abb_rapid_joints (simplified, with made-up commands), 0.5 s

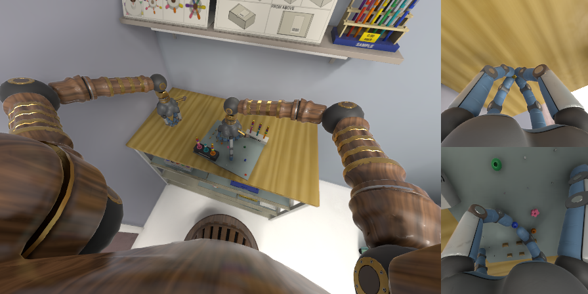R joints 15 78 -106 89 78 -74 -28, 641 68 855, 0 1 -100, -26 96 1, 19, tips 0 -19 163, 133 0 168, 0 19 163, -132 0 168. L joints 61 89 -112 93 87 -68 122, 683 440 900, 0 0 -100, -3 -100 0, 8, tips 0 13 177, 13 1 178, 0 -14 178, -14 1 178. Torso joints 387. Base. Camera 106 16 1618, 53 10 -84, 19 -98 0
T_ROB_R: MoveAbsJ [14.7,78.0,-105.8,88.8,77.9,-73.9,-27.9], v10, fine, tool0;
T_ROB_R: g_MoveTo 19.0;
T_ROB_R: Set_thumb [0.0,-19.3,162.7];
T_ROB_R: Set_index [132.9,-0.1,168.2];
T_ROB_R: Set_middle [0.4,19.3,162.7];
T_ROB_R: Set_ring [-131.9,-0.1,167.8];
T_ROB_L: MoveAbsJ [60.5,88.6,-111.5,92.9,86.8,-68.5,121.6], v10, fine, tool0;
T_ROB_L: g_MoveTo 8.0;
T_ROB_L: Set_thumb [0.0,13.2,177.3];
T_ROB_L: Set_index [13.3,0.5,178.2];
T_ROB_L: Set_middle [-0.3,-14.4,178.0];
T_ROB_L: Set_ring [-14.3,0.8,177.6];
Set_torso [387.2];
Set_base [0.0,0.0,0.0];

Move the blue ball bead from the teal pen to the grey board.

T_ROB_R: MoveAbsJ [14.8,80.0,-105.2,90.8,79.2,-74.7,-26.4], v50, fine, tool0;
T_ROB_R: g_MoveTo 19.1;
T_ROB_R: Set_thumb [0.0,-19.4,162.7];
T_ROB_R: Set_index [131.2,0.6,169.1];
T_ROB_R: Set_middle [0.4,19.4,162.7];
T_ROB_R: Set_ring [-130.9,-0.2,168.9];
T_ROB_L: MoveAbsJ [60.6,88.7,-111.5,93.0,86.8,-68.4,121.6], v10, fine, tool0;
T_ROB_L: g_MoveTo 0.0;
T_ROB_L: Set_thumb [-1.0,8.9,175.2];
T_ROB_L: Set_index [9.3,0.4,175.6];
T_ROB_L: Set_middle [-0.4,-9.4,174.7];
T_ROB_L: Set_ring [-10.3,0.9,175.4];
